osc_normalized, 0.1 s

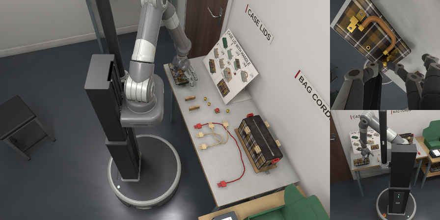R 273 408 900, 0 1 -100, 87 -49 -1, 10, tips 0 -17 176, 30 104 171, 0 15 177, -30 104 171. Base. Camera 189 -691 2164, -1 54 -84, 100 1 -1

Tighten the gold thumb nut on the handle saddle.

[0.000, 0.000, 0.000, 0.001, 0.000, -0.325, 1.00, 0.000, 0.000, 0.000, 0.000, 0.000, 0.000, 0.000, 0.000, 0.000, 0.000, 0.000, 0.000, 0.000, 0.000, 0.000]
